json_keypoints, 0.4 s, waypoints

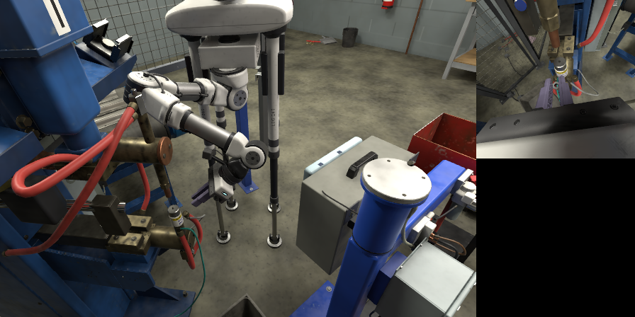R 662 -45 967, 20 -76 -61, -97 -26 1, 13. Camera 1179 194 1542, -77 -15 -62, -14 99 -7
{"arm": {"points": [638.1, 47.2, 1040.7, 678.2, -40.2, 967.0, 646.2, -48.8, 967.3]}}

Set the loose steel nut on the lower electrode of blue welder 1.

{"arm": {"points": [643.0, 22.1, 1023.0, 671.3, -74.9, 957.6, 651.7, -78.8, 957.8]}}
